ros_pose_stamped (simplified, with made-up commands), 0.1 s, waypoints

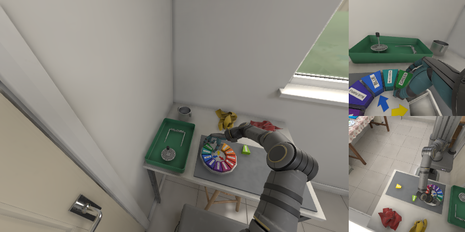R 499 114 42, -52 31 -80, 51 86 0, 38, tips 13 4 105, 12 74 105, 5 37 55. Base. Camera 19 182 704, 70 21 -69, 29 -96 0
pose: {position: {x: 0.4985, y: 0.1142, z: 0.0423}, orientation: {x: -0.248, y: -0.916, z: -0.084, w: 0.305}}
gripper: {position: 0.0385}
thumb: {thumb_x: 0.0127, thumb_y: 0.0045, thumb_z: 0.1047}
index: {index_x: 0.0124, index_y: 0.0743, index_z: 0.1055}
middle: {middle_x: 0.0053, middle_y: 0.0368, middle_z: 0.0549}
base: {forward: 0.0000, left: 0.0000, turn_left: 0.000}

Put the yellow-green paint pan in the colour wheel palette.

pose: {position: {x: 0.4989, y: 0.1136, z: 0.0498}, orientation: {x: -0.252, y: -0.914, z: -0.086, w: 0.305}}
gripper: {position: 0.0392}
thumb: {thumb_x: 0.0127, thumb_y: 0.0037, thumb_z: 0.1047}
index: {index_x: 0.0124, index_y: 0.0754, index_z: 0.1054}
middle: {middle_x: 0.0053, middle_y: 0.0358, middle_z: 0.0609}
base: {forward: 0.0002, left: 0.0007, turn_left: 0.001}
